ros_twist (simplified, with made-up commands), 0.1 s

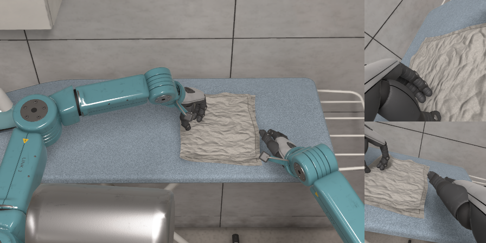R 642 -72 925, -11 46 -88, 97 23 0, 29, tips 55 104 74, 27 143 97, 5 154 102. L 724 161 895, 1 0 -100, -99 13 -1, 27, tips 16 -27 124, 21 -69 125, 5 -68 125. Camera -108 -296 1847, 61 36 -71, 49 -87 -1

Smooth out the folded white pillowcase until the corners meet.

right_twist: {linear: {x: 0.000, y: 0.000, z: 0.000}, angular: {x: 0.00, y: 0.00, z: 0.00}}
right_gripper: {position: 0.029}
right_thumb: {thumb_x: 0.000, thumb_y: 0.000, thumb_z: 0.000}
right_index: {index_x: 0.000, index_y: 0.000, index_z: 0.000}
right_middle: {middle_x: 0.000, middle_y: 0.000, middle_z: 0.000}
left_twist: {linear: {x: -0.012, y: 0.001, z: 0.076}, angular: {x: 0.00, y: 0.00, z: 0.00}}
left_gripper: {position: 0.028}
left_thumb: {thumb_x: 0.000, thumb_y: 0.000, thumb_z: 0.000}
left_index: {index_x: 0.000, index_y: 0.000, index_z: 0.000}
left_middle: {middle_x: 0.000, middle_y: 0.000, middle_z: 0.000}
